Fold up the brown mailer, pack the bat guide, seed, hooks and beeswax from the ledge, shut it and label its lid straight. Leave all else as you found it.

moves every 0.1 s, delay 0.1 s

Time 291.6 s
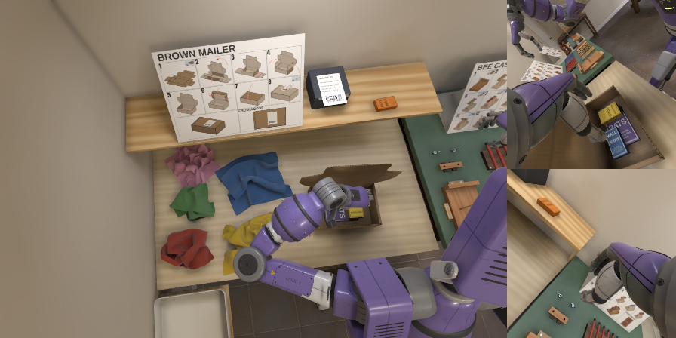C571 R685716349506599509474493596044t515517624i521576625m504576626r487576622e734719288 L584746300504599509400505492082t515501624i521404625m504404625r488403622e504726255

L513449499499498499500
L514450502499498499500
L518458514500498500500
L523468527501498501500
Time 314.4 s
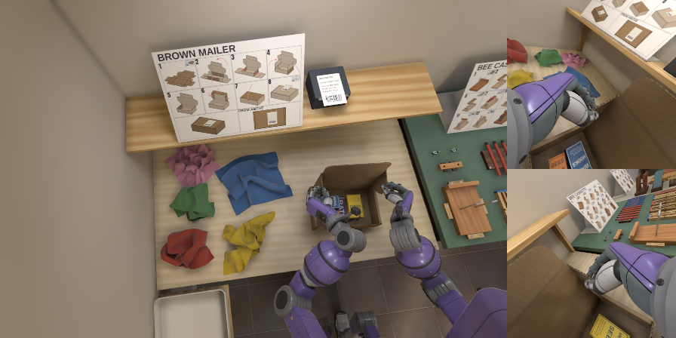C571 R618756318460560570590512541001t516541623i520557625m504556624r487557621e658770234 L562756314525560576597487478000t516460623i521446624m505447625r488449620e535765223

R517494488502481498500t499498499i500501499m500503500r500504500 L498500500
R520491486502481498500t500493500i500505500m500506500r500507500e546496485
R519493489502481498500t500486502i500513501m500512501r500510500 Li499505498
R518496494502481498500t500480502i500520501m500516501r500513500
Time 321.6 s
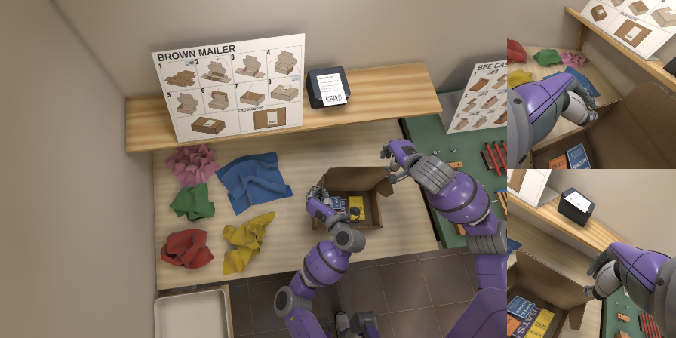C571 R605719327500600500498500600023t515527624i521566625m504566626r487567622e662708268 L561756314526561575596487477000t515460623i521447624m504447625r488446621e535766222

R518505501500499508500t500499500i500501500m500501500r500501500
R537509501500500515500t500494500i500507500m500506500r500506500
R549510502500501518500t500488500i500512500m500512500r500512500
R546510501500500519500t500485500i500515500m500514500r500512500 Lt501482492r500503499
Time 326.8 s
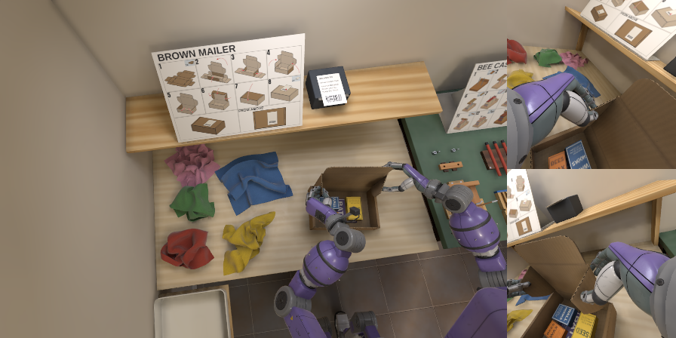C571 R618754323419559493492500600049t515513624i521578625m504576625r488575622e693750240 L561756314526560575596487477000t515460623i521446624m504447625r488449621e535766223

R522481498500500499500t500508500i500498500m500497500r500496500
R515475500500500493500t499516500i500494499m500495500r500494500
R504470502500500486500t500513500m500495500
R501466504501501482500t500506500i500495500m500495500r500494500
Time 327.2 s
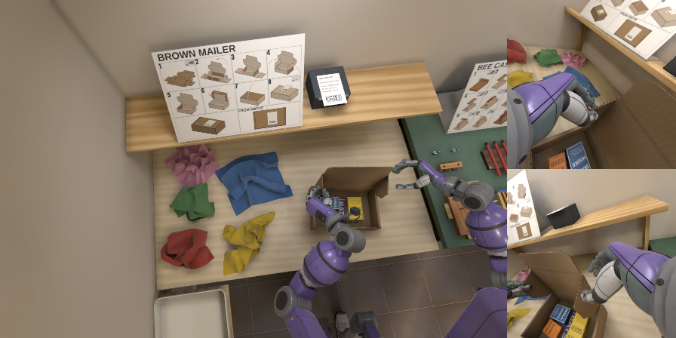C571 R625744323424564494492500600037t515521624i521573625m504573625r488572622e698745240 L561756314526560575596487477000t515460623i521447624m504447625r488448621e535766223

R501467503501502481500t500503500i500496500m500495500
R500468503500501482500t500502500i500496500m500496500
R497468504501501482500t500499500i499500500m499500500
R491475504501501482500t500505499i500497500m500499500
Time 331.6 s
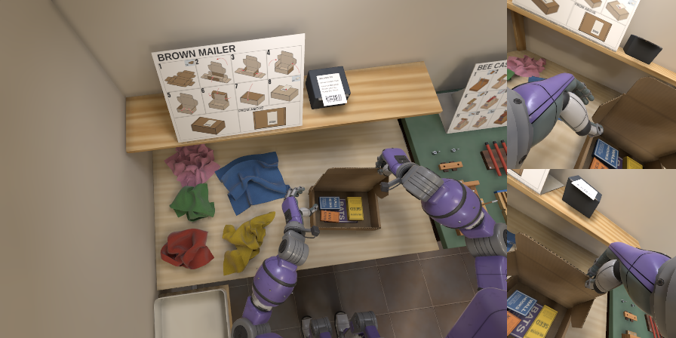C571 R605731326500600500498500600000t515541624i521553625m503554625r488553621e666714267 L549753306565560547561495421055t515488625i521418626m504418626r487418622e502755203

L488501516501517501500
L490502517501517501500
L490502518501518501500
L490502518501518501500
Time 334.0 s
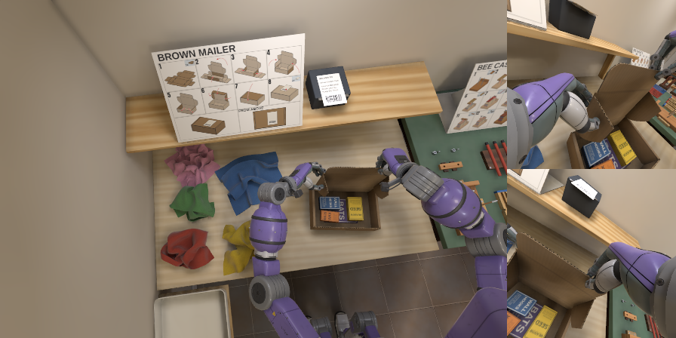C571 R605731326500600500498500600000t515541624i521554625m503554625r488553621e666714267 L564756323579559486482500402030t514472623i521430624m504426625r487427622e515742233

L509500501500495500500t502495500i500503500m500503500
L509500501500495500500t501497500i500503500m500502501r500503500
L508500501500495500500t501497500i500503500m500502501r500504500
L508500502500495499500t502496500i500504500m500503500r500504500
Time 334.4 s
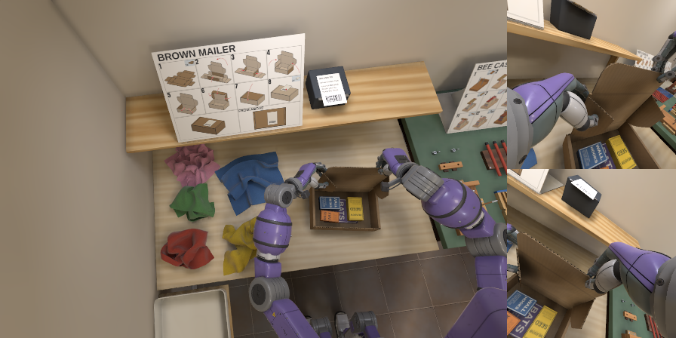C571 R605731326500600500498500600000t515541624i521554625m503554625r488553621e666714267 L567756324580559491489500401020t514467622i521434624m504431624r487432622e515744232

Rt503520491m501495498r500496498 L506500503500495499500t502495499m500503500
L505500503500495500500t502493498i500504499m500504499r500503500
L504500502501496500500t502492498i500504499m500504499r500503500
L503501502500497500500t502492498i500504499
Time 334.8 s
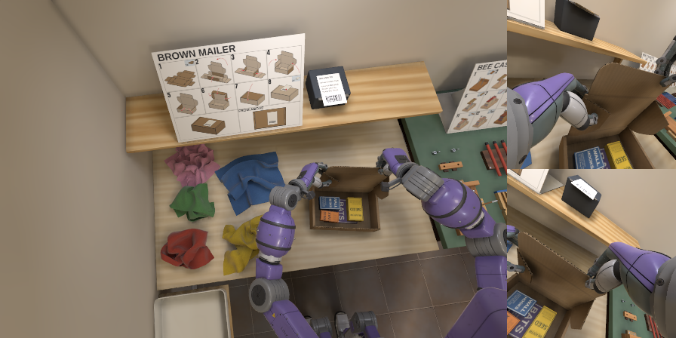C571 R605731326500600500498500600000t515541624i521554625m504553625r487553621e666714267 L569756325581559496495500400014t514464622i521437624m504434624r487435622e515745231

Lt502492498i500504499m500503500r500502500
Lt502492498i500505499m500503500r500502500
Lt502492498i500505499m500503500
Lt502491497i500507498m500503499r500502500
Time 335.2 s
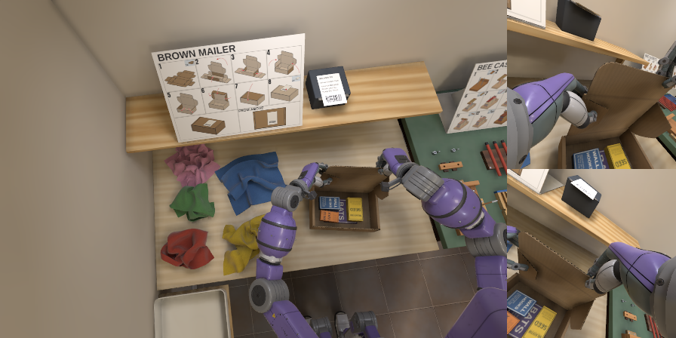C571 R605731326500600500498500600000t515541624i521554625m504553625r487552621e666714267 L570756325581559498498499400005t515459621i521441623m505439624r487439622e515745231

Lt502490497i500508498m500503499r500502500
L500500500t502492497i500506498
L500500500500503500500t501498499i500502499m500501500r500500499
L500500499500505500500t500501500i500499500m500499500r500499500
L498500498500504500500t500502500i500498500m500498500r500498500
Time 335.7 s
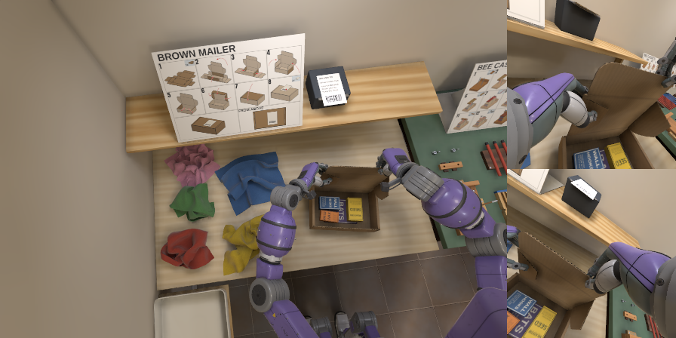C571 R605731326500600500498500600000t515541624i521554625m504553625r487552621e666714267 L570756325581559496495500400004t515459621i521440624m504440624r487440622e515745231

L496500496t500502500i500498500m500497500r500497500
L494500495t500502500i500498500m500497500r500496500
L493500496t500507501i500495500m500494500r500495500
L491500497t501518502i499487501m500487501r501489499
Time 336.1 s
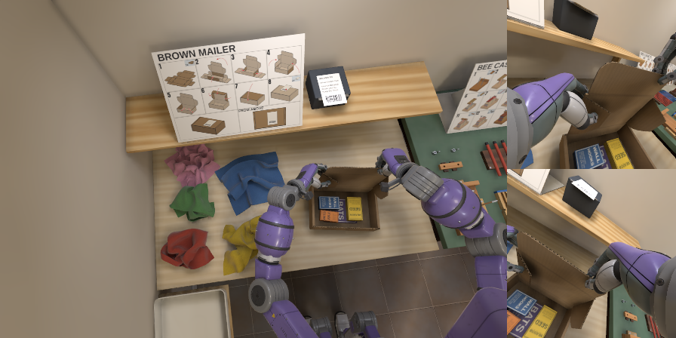C571 R605731326500600500498500600000t515541624i521553625m504553625r487552621e666714267 L568756324581559494493500400014t514464622i522435624m504435624r487435622e515745231

L489499498t501521502i499485501m500486501r500489500
L483492498t501520501i499489501m500492501r500491500
L477485498t501514500i500499500m500499500
L473481498t500503500
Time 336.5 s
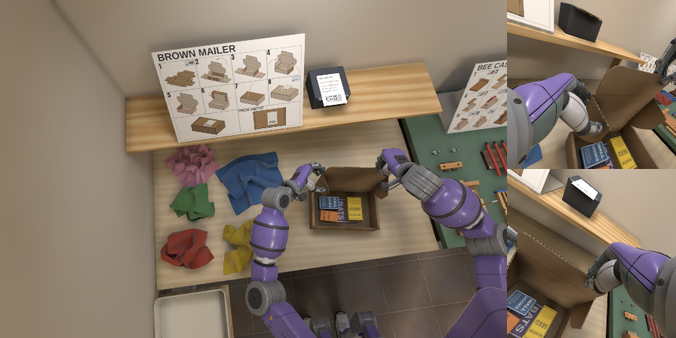C571 R605731326500600500498500600000t515541624i521553625m504553625r487552621e666714267 L564755323581559494493500400048t515484624i521421625m504422625r488424622e512744230

L475482498t500495500
L485489499
L494496500
Lt500498500
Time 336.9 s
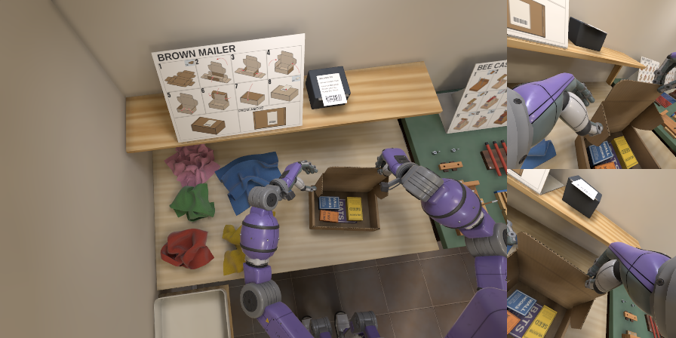C571 R605731326500600500498500600000t515541624i521553625m504553625r487552621e666714267 L554748322581559494493500400046t515484624i521423625m504423625r487423622e509741229

hold
hold
R500500497505502500500
R500500495511502500500
R501501493514502500500m500496499r501497499
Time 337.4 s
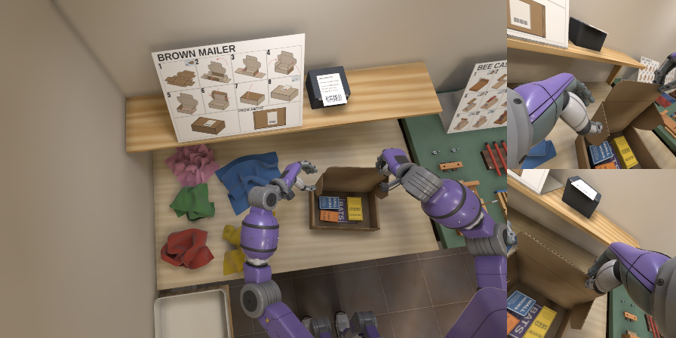C571 R605731325500600503499497600000t515541624i521553625m504553625r487553621e666715267 L554748322581559494493500400045t515483624i521423625m504423625r487423622e509740229

R501501493514502500500
R500501493514502499500
R500502494514502499500
R500503493515502500500
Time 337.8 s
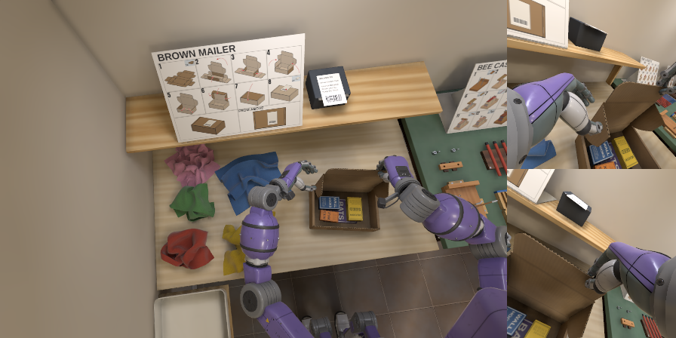C571 R605731323501597524501476597000t515541624i521554625m504554626r488554622e671719266 L554748322581559494493500400045t515483624i521423625m504423625r487423622e509740229

R500505491515501500500e510508495
R500506491515500500500t502519492m501495497r501494497
R500507492515500499500
R500508492515501499500
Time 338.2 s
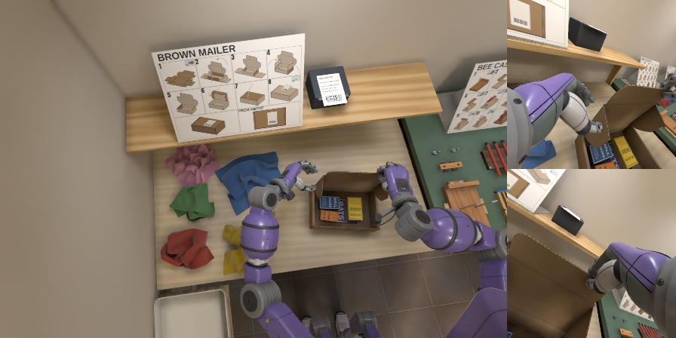C571 R605731321501591542502458591000t515541624i521554626m504554626r488555622e675722264 L554748322581559494493500400045t515483624i521423625m504423625r487423622e509740229

R500509492515501499500
R500511493515501499500
R500513493515500499500
R500514494515500499500t502517493i499486494m500493497e504512494
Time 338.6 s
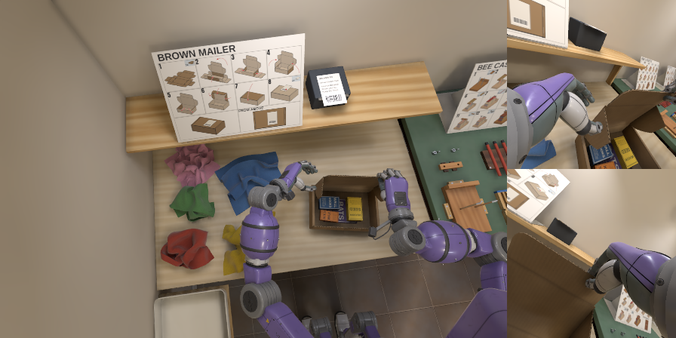C571 R605732318502578562502438578000t515542623i521555626m504555626r488556622e678727261 L554748322581559494493500400045t515483624i521423625m504423625r487423622e509740229

R500515495515501500500e503512495
R500517496515501500500
R501519496514501499500 L500499501500500501500t500501500i500498500m500498500r500498500
R501520497515501499500t503517493m501491496r500495498 L498488503499501507500
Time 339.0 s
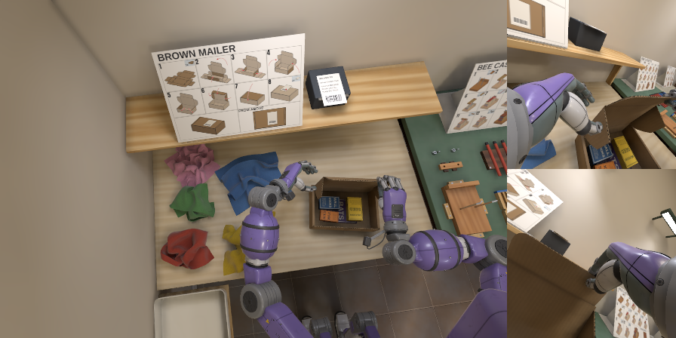C571 R605734314502559581502419559000t515543623i521556626m504556626r488557622e679732259 L554748322581559494493500400045t515483624i521423625m504423625r487423622e509740229

R501523498517501499500 L496478505497502514500
R501523498518501499500e496515494 L496473506497501518500
R501521497517500499500 L498475506497501519500
R500518498515500499500 L503478505497501519500
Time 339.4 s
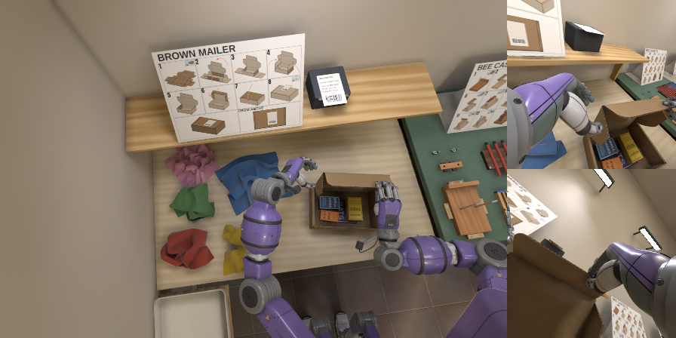C571 R605740313503536593502407536000t515543623i521555626m504555626r487556622e679738257 L552741323569571491492495400048t515484624i521422625m504421625r487421622e508731234

R501518500514501499500 L510483504496502519500
R501517502513501499500 L517490503496502518500
R501517503512500500500t502519492i499487495m500492496r501498499 L523495503497501518500
R501519504513500500500 L528499502497501519500
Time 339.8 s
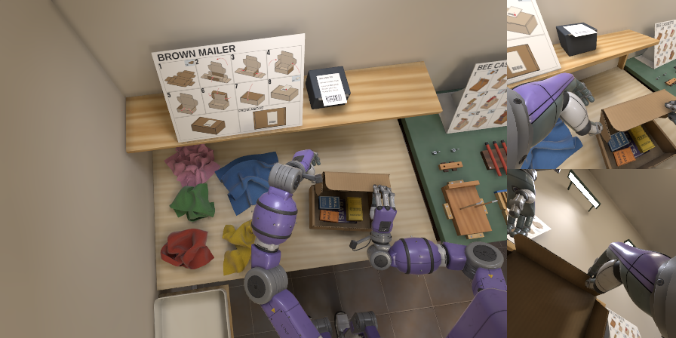C571 R605745312503515599501401515000t515542623i521555626m504555626r487555622e676743255 L555734324548587485491487401048t515484624i521422625m504421625r487421622e513720241

R501519505514501499500e488518493 L531501502497502519500e525480517
R501514504509501499500e492514493 L531503502497502518500e527480517
L532502502497501518500
L532502501497501518500
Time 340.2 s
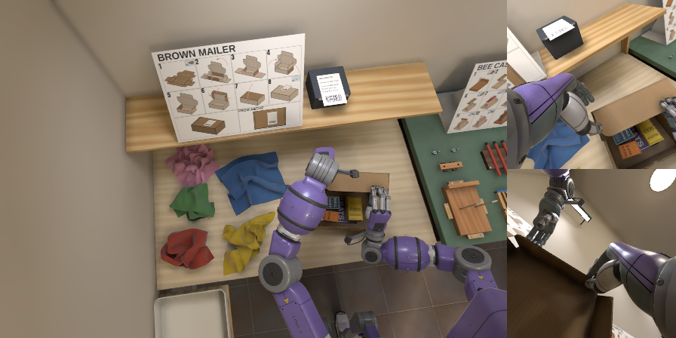C571 R604750313503496600500400496000t515542624i520555626m503555626r488555621e672749252 L567735325522595480494480402048t515484624i521422625m504421625r487421622e523712248

Rt502520491m501493497r500499500 L531503501497502517500
R501503502 L519502501498501511500
hold
L499501501500500501500
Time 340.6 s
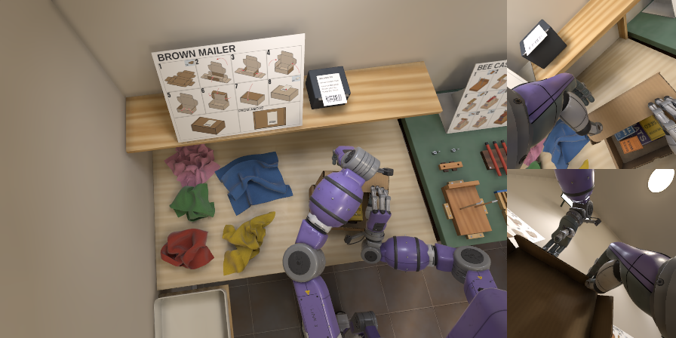C571 R605750313503496600500400496000t515542624i520555626m504555626r488556622e672749252 L577735325500597475497475403048t515484624i521422625m504421625r487421622e537706254

hold
hold
hold
L500500500
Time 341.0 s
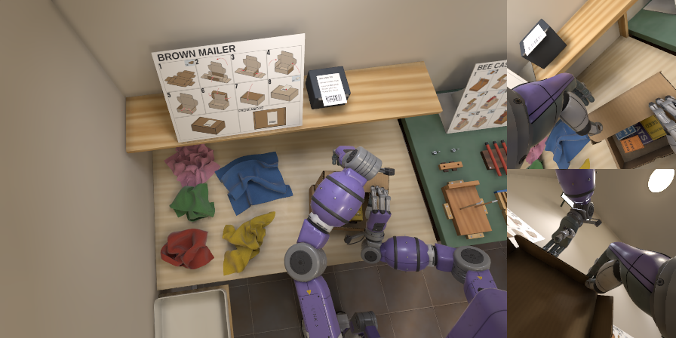C571 R604750313503496600500400496000t515542624i520555626m504555626r488556622e672749252 L577736325499597475497475403048t515484624i521422625m504421625r487421622e538705254

L500506499i500501500m500501500
L501517498499501500500
L501525497498501500500
L501528496497501500500
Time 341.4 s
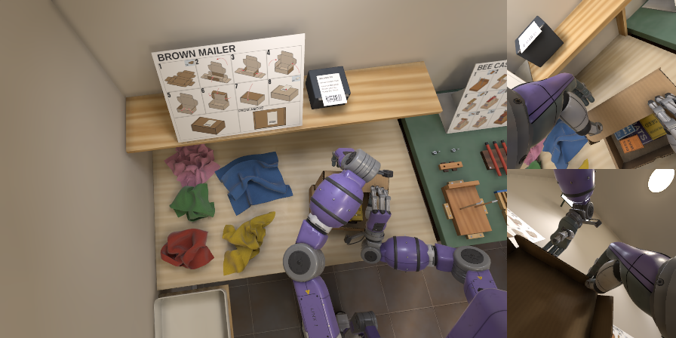C571 R604750313503496600500400496000t515542624i520555626m504555626r488556622e672749252 L577740325499597474497474403047t515484624i521422625m504422625r487421622e537707254

Rt501511496i500494498m500496499 L501521497501501500500t500499500r500504500
Rt500501500i500499500m500499500r500499500 L501513497508501499500t500493500i500504500m500502500
R501503500t500499500i500501500m500501500r500501500 L500505497510500499500t500498500i500502500r500502500
R501503496t500499500i500501500m500502500r500502500e503505496 Lt500495500i500503500r500501500
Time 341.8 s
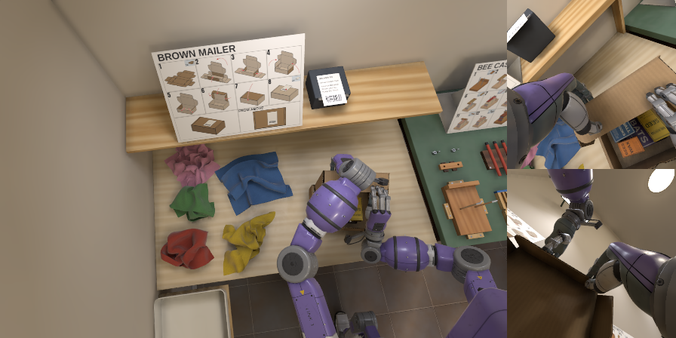C571 R604750313503496600500400496001t515540624i520556626m504556626r488556622e672749252 L578748323499598480495480402043t515481624i521424625m504423625r487424622e533714252

R502502485t500498499i500502499m500502499r500503500e507511490 Lt500488498i500507499m500503499r500504500
R503502470t500498499i500502499m500502499r500503500e511517482 Lt501480496i500511498m500506499r500501500
R511500466496498499500t500496500i500504500m500504500r500504500e523513479 L500502500503500500500t501478495i500511498r500504500
R524497476490496499500t500490501i500509500m500508500r500509500e539497482 L500505499507500500500t502481495i500511498m500506499r500505500
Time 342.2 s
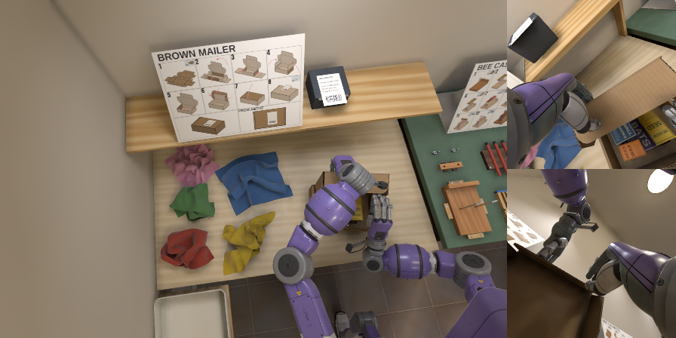C571 R605751306503497600500400497004t515538624i520557625m504558626r488558622e675754248 L578748323499598482496482402035t515476624i521428625m504426624r487427622e531716251

R533495485486494498500t500487501i500511500m500510500r500509500e549483485 L500506498510500499500t501491498m500505499r500507500
R536495489484493498500i501508500r500508500e552475484 L500507497512500499500t500499500i500505499m500503500
R536497492484493498500e550472482 L500509497513500499500t500503502i500502500m500501501
R537498494484493498500e548467479 L500510496513501499500t500502501m500499501e482512489
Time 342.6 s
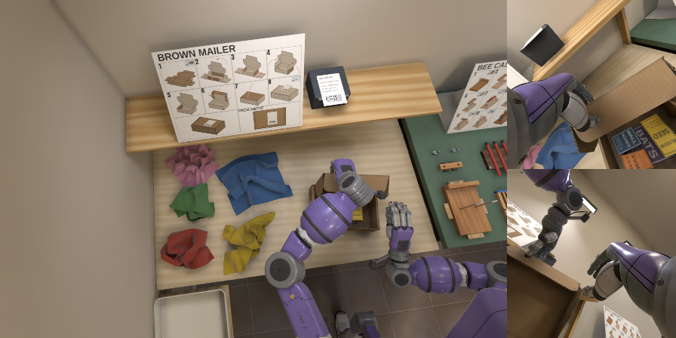C571 R619750297494519598496402519028t514526624i520569625m504569626r488569622e694749241 L578749323500600498496498400022t515469622i521433624m504432624r487433622e525719248

R537500497484493498500e546463475 L500510496513501500500i500499501
R538501499484493498500e543459471 L499509496514500499500
R538502500484493498500e539457467 L499509494513500499500r500502499
R538502500484493498500 L499508490511500499500
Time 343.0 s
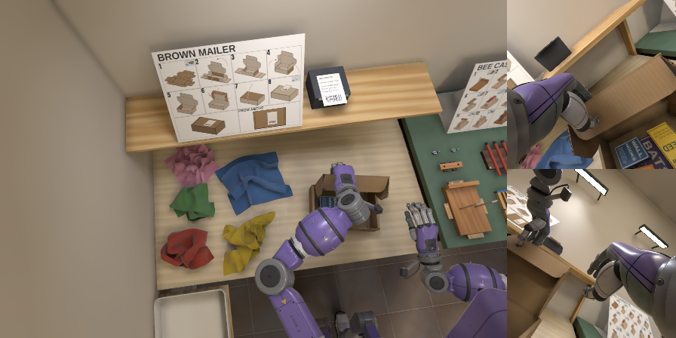C571 R633751296486539591491408538029t514525624i521569626m504569626r488570622e713733231 L578751322501599516495516401024t515470623i521432625m504431625r487433622e519724244

R538502500483493498500 L499508488511500499500
R537502500483493498500 L499508487510500500500r500501500
R530501500487494499500 L499509485512500500500
R515501500 L498511482515499499500
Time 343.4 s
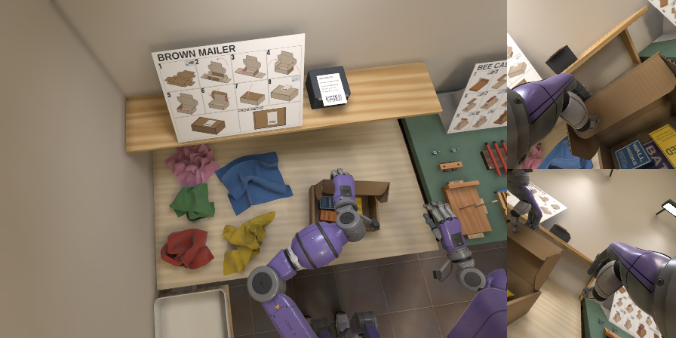C571 R648752295479560577483420558029t514525624i521569626m504569626r488570622e726715214 L578752318502595532495532405024t515470623i521432625m504431625r487433622e513729238

L498513479517500499500
L498515480518500499500i500501499
L499517480519500499500t500497500i500504499m500503500e490525475
L499518481518500499500t500496500i500505499
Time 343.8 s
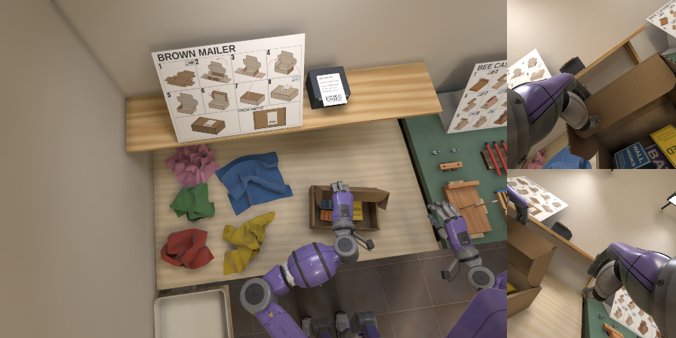C571 R652753295477564573481423561029t514525624i521569626m504569626r488570622e728711210 L577756310502582557496557418024t515470623i521431625m504431625r487432622e508739229

L499519481518500499500t500495499i500506499r500503499
L498520483518500499500t501494499i500506499m500503499r500504499
L499521484518500499500t501492498i499507499m500504499
L499522486518500499500t501491498i499507499e503521478
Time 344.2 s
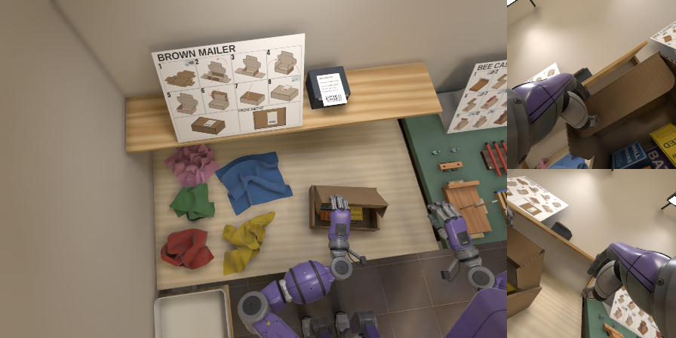C571 R652753295477564573481423561029t514525624i521569626m504569626r488570622e728712210 L577761303503566575497575434021t515469623i521433625m504432625r487432622e505749218

L499523486516500499500t501490497i500508498m500504499r501503499
L499523485511500499500t501488497i500508498m500504499r501503499
L499521486506500499500t500494498i500504499m500502499r500501500
L500518487504500500500t500501500i499499500m500499500r499499500
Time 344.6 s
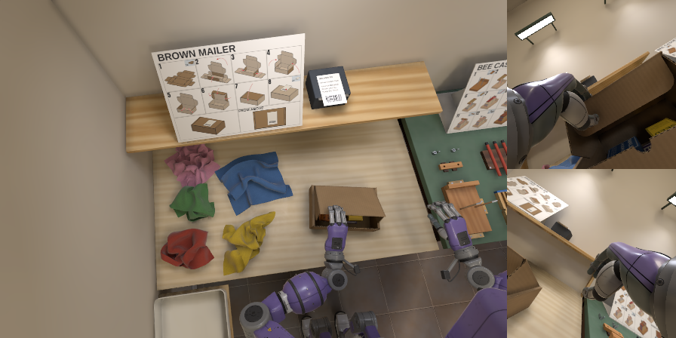C571 R652753295477564573481423561029t514525624i521569626m504569626r488570622e728712210 L576769296504548588498588453017t516466623i521435625m504434625r488434621e506756210

L500516488500500500500t500502500
L499512489494500500500t500501500
L499507492490499501500t500498500m500502500r500502500
L499504495487499501500t500498500i501502500m500501500r501501500e495493503
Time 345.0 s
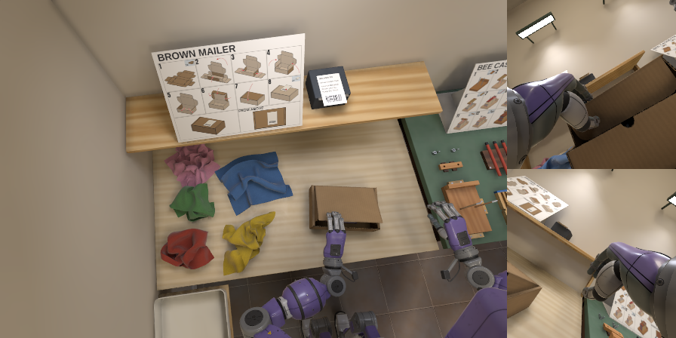C571 R652753295477564573481423561029t514525624i521569626m504569626r488570622e728712210 L576775292504551586498586449026t515472624i520431625m504431625r487432622e506759206

L499502497486500501500t501490498i501506499m500503499
L499501498486500501500t501483496i500510498m500505498r501502499
L500501497487500500500t501492498i499505499m500503499r500501500
L500503496488500500500t500503500i499499500m500500501r499500500
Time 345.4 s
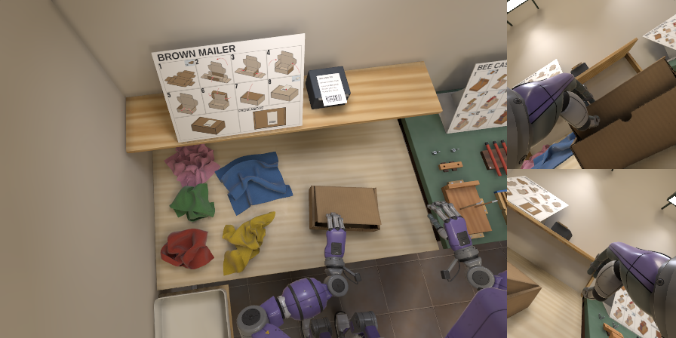C571 R652753295477564573481423561029t514525624i521569626m504569626r488570622e728712210 L576776290503567574497574433022t515468624i521431626m504431625r488432622e504756207

L500503496489500501500t500507501i500498500m500498501r499498500
L500503497490500501500t500506501i500498500m500498500r500497500
L500504497489500501500t500501500i500501500m500501499r500499500
L500507496487500501500t500501500i500501500m500501499r500499500
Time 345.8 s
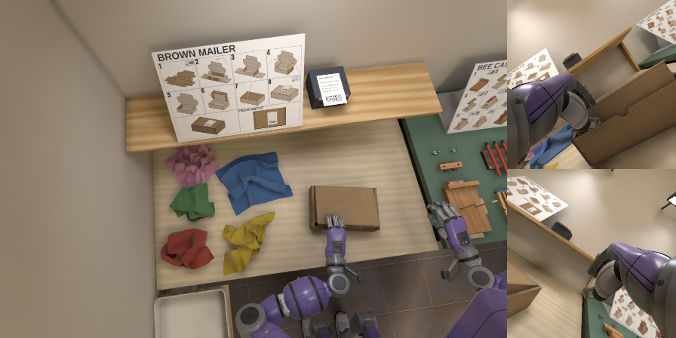C571 R652753295477564573481423561029t514525624i521569626m504569626r488570622e728712210 L576778288503578563496563422031t515474624i521428626m504428626r487430622e503754209

L500509495487500500500t500506500i500496500m500496500r500495500e499493509
L500511494487500500500t500511500i500490499m500491499r500491500
L499511495489500501500t500506500i500494499m500496499r500495500
L499511496491500501500t500508500i500494499m500493498r500493500
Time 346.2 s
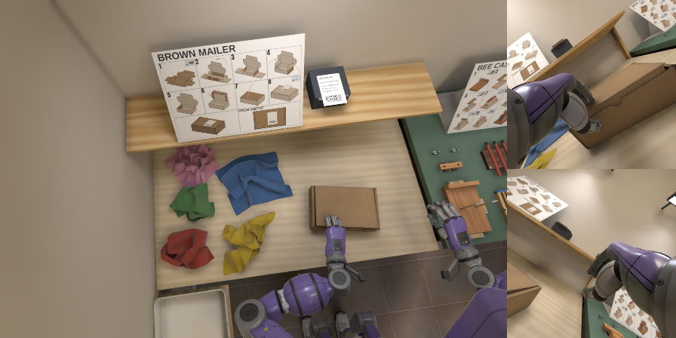C571 R652753295477564573481423561029t514525624i521569626m504569626r488570622e728712210 L576782285502587549496549413040t515479624i521424626m504423626r487425622e503751212

L500510498494500500500t500504500i500498500m500497499r501497500
L500508499497500500500t500506500i500497500m500496499r501495500
L500505499m500497500
Lm500499500
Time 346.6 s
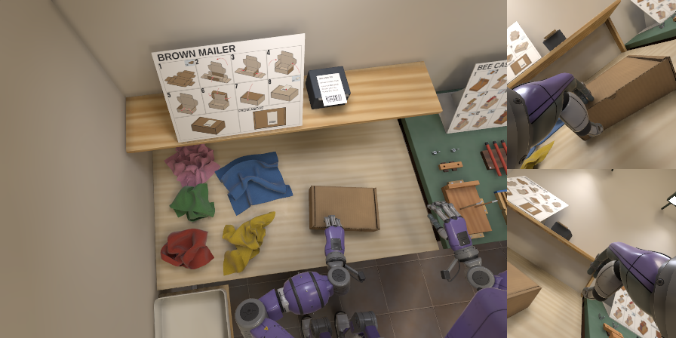C571 R652753295477564573481423561029t514525624i521569626m504569626r488570622e728712210 L576786284502591541496541409053t515486624i521419625m504417624r488420622e503751213

Li501499501m500501501
Li501500501m500502501
Lm500503501
hold
Lm500503501
L500499501m500503501
L500493500i500501500m500504501
L497479503502499500500t500494500i500505500m500506500r500506500
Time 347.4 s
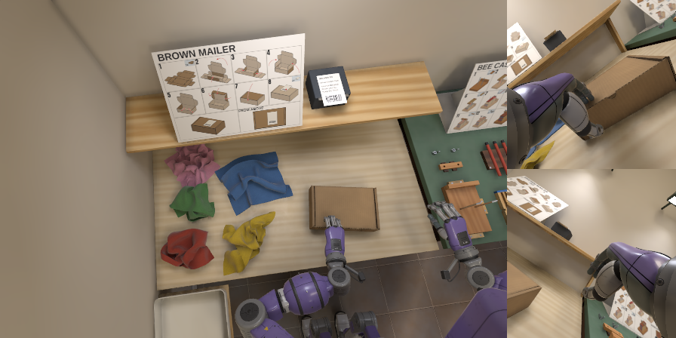C571 R652753295477564573481423561029t514525624i521569626m504569626r488570622e728712210 L576786284502591541495541409057t515488624i521417626m504416625r488418622e503751213

L492462508508498500500t500489500i500510499m500509499r500511500e494488504
L489454513513497500500t500488500i500512499r500511500e493486505
L491453518514497501500t500496500i500506500m500505500r500505500e496488508
L494455525514497501500t500498500i500504500m500505500r500503500e502492512
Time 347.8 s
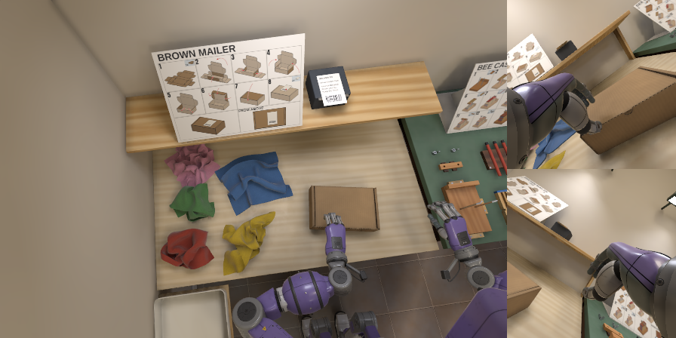C571 R652753295477564573481423561029t514525624i521569626m504569626r488570622e728712210 L573772287501587550498550413038t515479624i521426625m504426625r488427622e501747214

L499460531514497501500t500501500i499500500m499500500e508495516
L501464535514496500500t500492498i500504499m500502499e511496518
L503465537514497500500t500498500i500501500m500502500e513495519
L503465537514497501500t500494499i500503500e514495519
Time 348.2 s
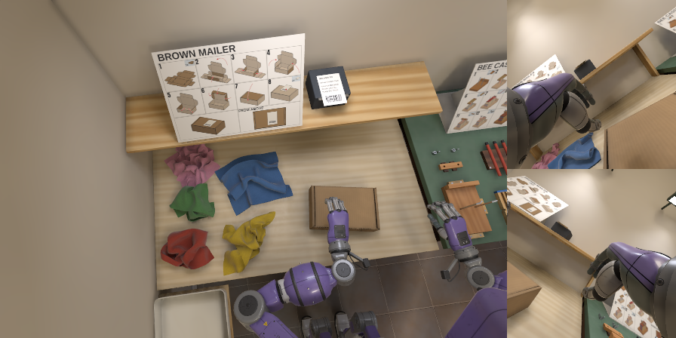C571 R652753295477564573481423561029t514525624i521569626m504569626r488570622e728712210 L572756298497576565500565424034t515478624i521429625m504428625r488430622e504744221

L502465538514497501500t500502501i500499501m500501501e515495520
L503466537514497501500t500496500i500502500m500501500e516495519
L503466537514497501500t500503501i500499500e517494519
L503464538515497500500e518493519
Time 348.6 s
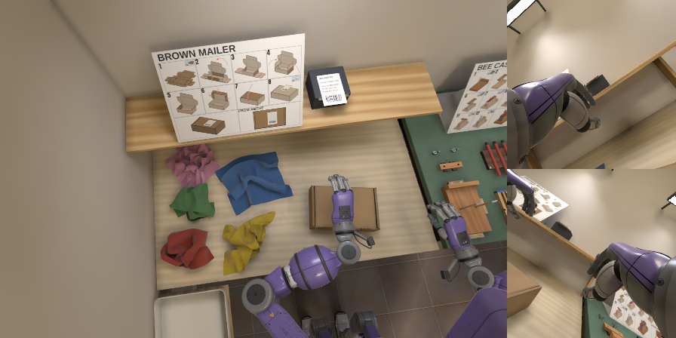C571 R652753295477564573481423561029t514525624i521569626m504569626r488570622e728712210 L572741315493562578503578438028t515474624i521431625m504430625r488430622e510742229

L503466538514497500500e519493519
L503466538514497501500t500501500e521492519
L502466538514497501500m500499500e522490519
L500472542512498500500e523489519
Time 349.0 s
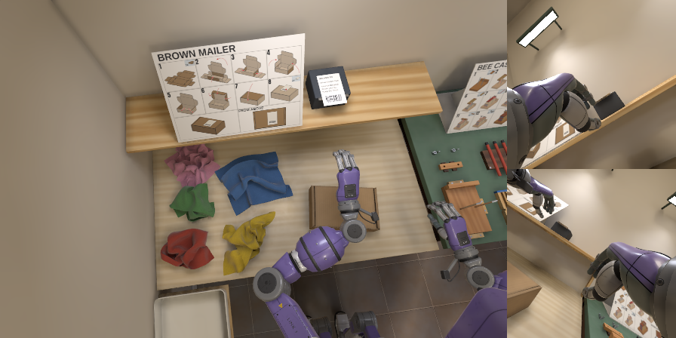C571 R652753295477564573481423561029t514525624i521569626m504569626r488570622e728712210 L573723334488543590504590458030t515476624i521431625m504431625r488430622e518739238

L498483547508499500500e524487518
L495492551e527486518
L493497551e529484517
L493500541e525486514
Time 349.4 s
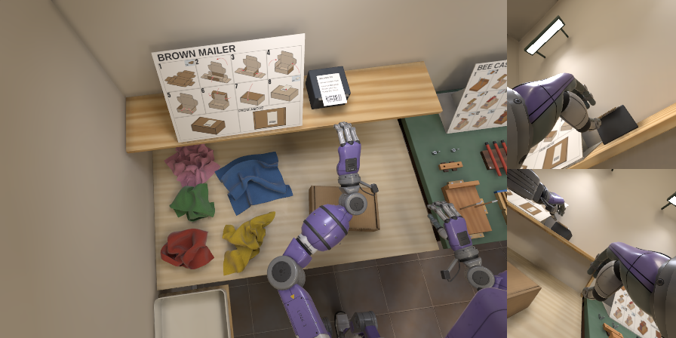C571 R652753295477564573481423561029t514525624i521569626m504569626r488570622e728712210 L572714353485531594505595469030t515476624i521431625m504430625r488430622e529733246

L497501519
L499502504
hold
hold
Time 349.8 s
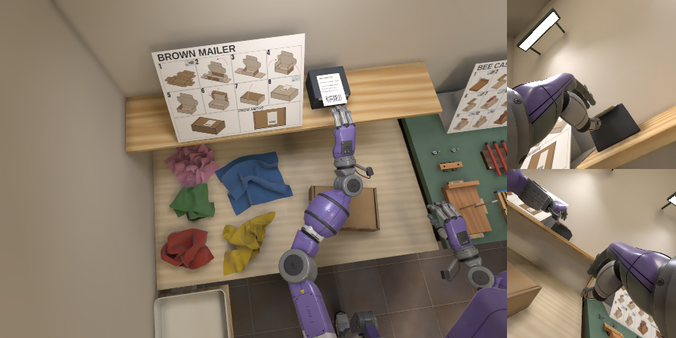C571 R652753295477564573481423561029t514525624i521569626m504569626r488570622e728712210 L571714364485531594505595469030t515476624i521431625m504430625r488430622e536729249

hold
hold
L500500501
hold
hold
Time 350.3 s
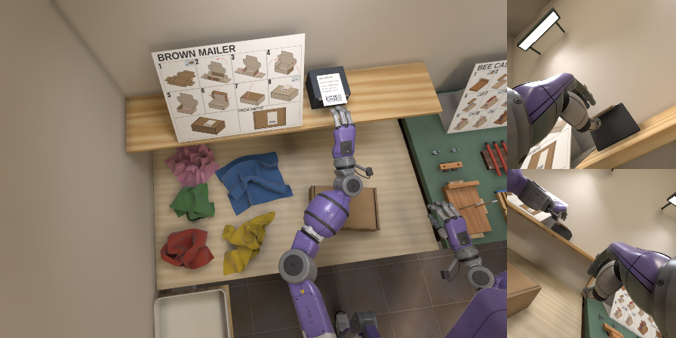C571 R652753295477564573481423561029t514525624i521569626m504569626r488570622e728712210 L571714364485531594505595469030t515476624i521431625m504430625r488430622e536729249

hold
L497500514t500495500i500504500m500505500r500505500
L494499528
L495499530i500505500m500505500r500506500
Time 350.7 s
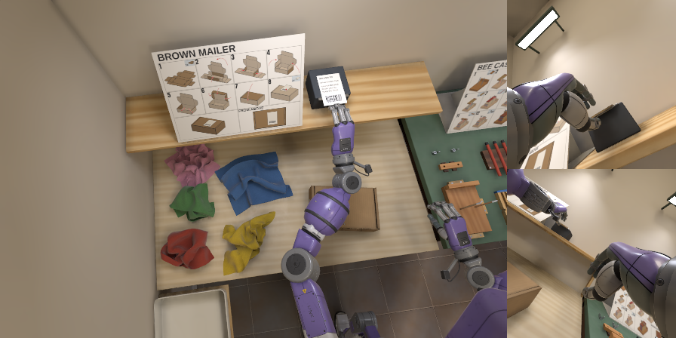C571 R652753295477564573481423561029t514525624i521569626m504569626r488570622e728712210 L570714366486531594505595469029t515475624i521431625m504431625r488431622e537728250

L497499521t500496500i500505500m500505500r500504500
L498499511501499500500t500499500i500501500m500501500r500503500
Lt500492498i500504499m500502499
L500500501500500500500t500499500i500501500m500501500
